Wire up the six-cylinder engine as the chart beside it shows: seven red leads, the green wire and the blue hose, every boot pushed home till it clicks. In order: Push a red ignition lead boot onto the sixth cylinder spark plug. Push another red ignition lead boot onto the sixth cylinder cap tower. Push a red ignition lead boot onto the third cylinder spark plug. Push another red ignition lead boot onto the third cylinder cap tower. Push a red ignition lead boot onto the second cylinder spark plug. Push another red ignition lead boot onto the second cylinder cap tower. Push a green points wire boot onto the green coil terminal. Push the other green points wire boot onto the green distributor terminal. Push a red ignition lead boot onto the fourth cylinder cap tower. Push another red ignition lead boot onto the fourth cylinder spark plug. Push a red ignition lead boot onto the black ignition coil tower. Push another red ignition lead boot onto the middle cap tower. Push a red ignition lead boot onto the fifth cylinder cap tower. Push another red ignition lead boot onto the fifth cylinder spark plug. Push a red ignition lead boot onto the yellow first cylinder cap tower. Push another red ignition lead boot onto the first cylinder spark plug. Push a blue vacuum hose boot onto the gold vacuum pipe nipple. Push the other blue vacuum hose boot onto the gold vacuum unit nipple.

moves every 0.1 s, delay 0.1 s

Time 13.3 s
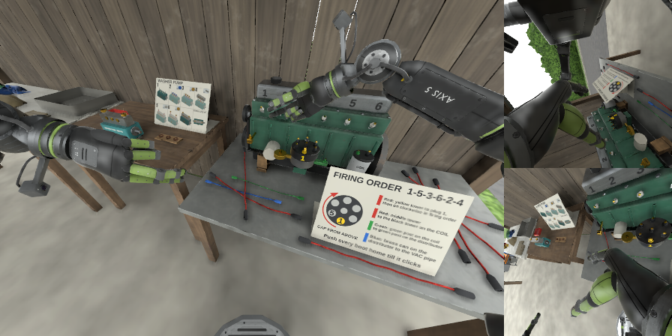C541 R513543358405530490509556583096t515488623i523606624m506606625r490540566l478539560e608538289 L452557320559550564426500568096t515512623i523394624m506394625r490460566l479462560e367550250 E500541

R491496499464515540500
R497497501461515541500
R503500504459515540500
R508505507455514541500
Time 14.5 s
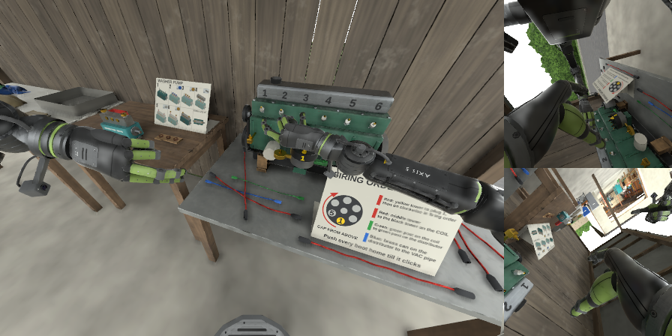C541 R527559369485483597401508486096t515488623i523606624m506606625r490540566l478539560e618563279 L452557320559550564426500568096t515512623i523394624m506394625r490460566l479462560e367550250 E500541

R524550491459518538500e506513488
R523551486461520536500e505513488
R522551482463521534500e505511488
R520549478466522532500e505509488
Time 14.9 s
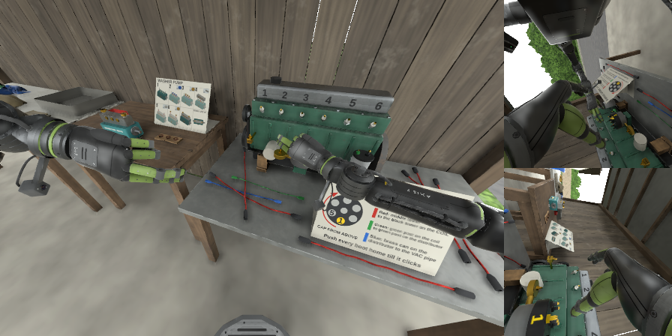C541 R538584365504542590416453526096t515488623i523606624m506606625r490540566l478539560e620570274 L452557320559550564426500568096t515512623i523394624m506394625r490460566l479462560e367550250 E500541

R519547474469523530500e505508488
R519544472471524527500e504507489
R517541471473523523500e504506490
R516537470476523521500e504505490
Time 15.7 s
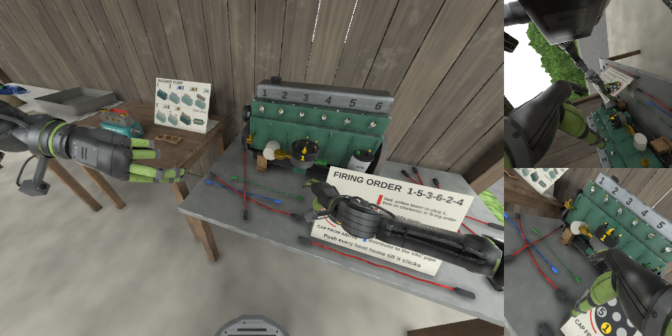C541 R552622339491595531501469595096t515488623i523606624m506606625r490540566l478539560e624576264 L452557320559550564426500568096t515512623i523394624m506394625r490460566l479462560e367550250 E500541

R509517476487516507500
R508514479489513506500
R507511482492511505500
R506508486494509503500
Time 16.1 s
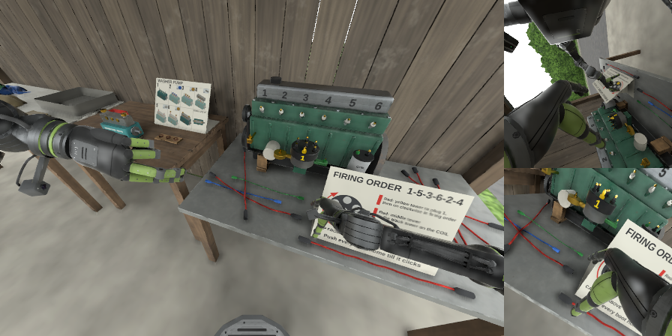C541 R556630328484597516527489596096t515488623i523606624m506606625r490540566l478539560e625577261 L452557320559550564426500568096t515512623i523394624m506394625r490460566l479462560e367550250 E500541

R504505490495506502500
R502502494497503501500
hold
hold
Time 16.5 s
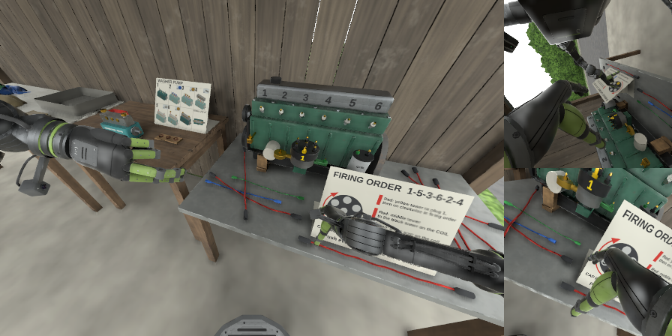C541 R558633324482598511537496593096t515488623i523606624m506606625r490540566l478539560e625577260 L452557320559550564426500568096t515512623i523394624m506394625r490460566l479462560e367550250 E500541

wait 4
R501499499
hold
R500499499
Re500497502
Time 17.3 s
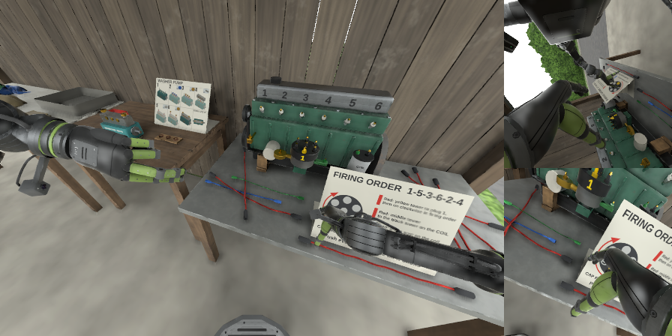C541 R558633323482598511537497593096t515488623i523606624m506606625r490540566l478539560e625577260 L452557320559550564426500568096t515512623i523394624m506394625r490460566l479462560e367550250 E500541

hold
hold
R501514499500501502500t500504501i500494501m500495500
R502529498501501504500t500512501i500485501m500488500
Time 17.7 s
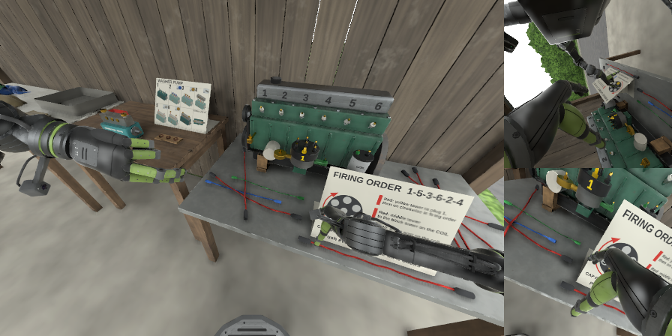C541 R558633324482598511537496593096t515488623i523605624m506606625r490540566l478539560e625577260 L452557320559550564426500568096t515512623i523394624m506394625r490460566l479462560e367550250 E500541

R501539498500500501500i500486501m500488500
R501542499500500498500t500513500i501489500m500488500
R499535500t500512500i501489500m500488500
R499525499500501499500t500513500i500489500m500488500
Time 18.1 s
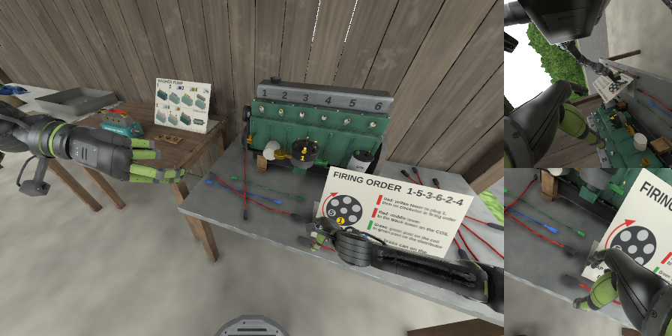C541 R558650323481598511537497593072t515503624i524588626m506591625r490540566l478539560e623583259 L452557320559550564426500568096t515512623i523394624m506394625r490460566l479462560e367550250 E500541

R499513499500500499500t500513500i500489500m500488500
Rt500511500i500488500m500488500
R501499500t500510500i500494500m500489500
Rt500502500i500495500m501495500
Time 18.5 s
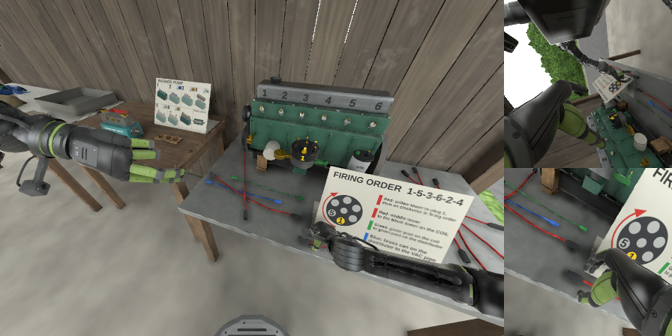C541 R558656323482598511537497593041t515518624i524573626m506575625r490540566l478539560e621587259 L452557320559550564426500568096t515512623i523394624m506394625r490460566l479462560e367550250 E500541

Rt500502500m501497500
hold
R497503503t500503500m500499500e497501506
R492510509t500507499i499497499m499496499l501500499
R490514512t500502500i500500499m499500500l501500500
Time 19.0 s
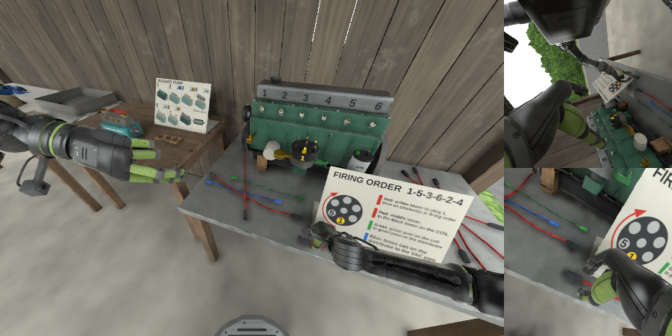C541 R558656324482598511537497593034t515521624i524570626m507570625r490540566l478539560e621587260 L452557320559550564426500568096t515512623i523394624m506394625r490460566l479462560e367550250 E500541

R492515510500499500500i500501500m500501500
R494512506
R496510502
R498506500
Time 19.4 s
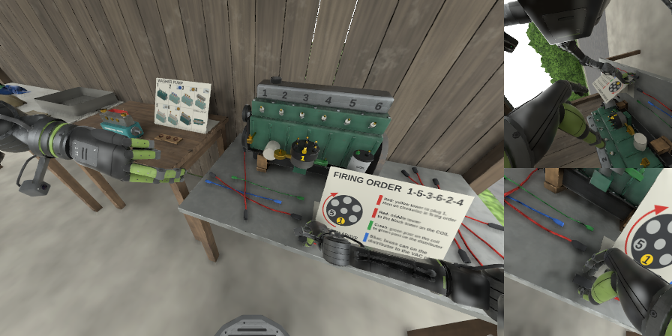C541 R554662328482598510536497593031t515524624i524570625m506570625r490540566l479539559e617591264 L452557320559550564426500568096t515512623i523394624m506394625r490460566l479462560e367550250 E500541

hold
R501500500
hold
hold
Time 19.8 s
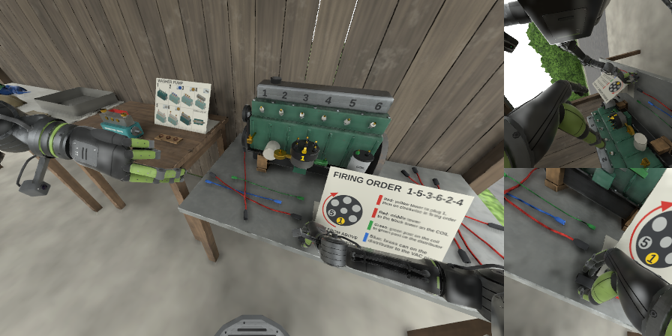C541 R554664329482598511536497593032t515524624i524570625m506571625r490540566l479539559e616593264 L452557320559550564426500568096t515512623i523394624m506394625r490460566l479462560e367550250 E500541

R500500499
R500501499
R500502499
R500499499
hold
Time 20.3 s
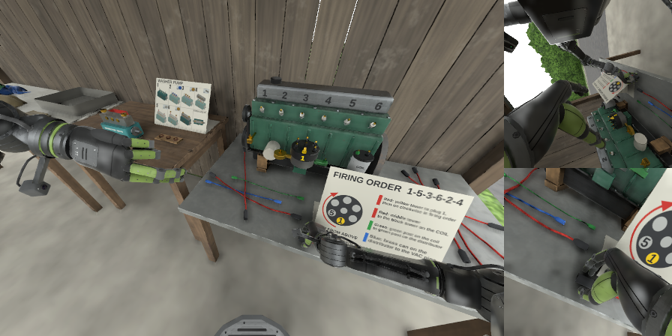C541 R554665329482598511536496593032t515524624i524570625m506570625r490540566l479539559e616593265 L452557320559550564426500568096t515512623i523394624m506394625r490460566l479462560e367550250 E500541

hold
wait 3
Rt500505500i500495500m500495500
hold
Rt500505500i500495500m500495500
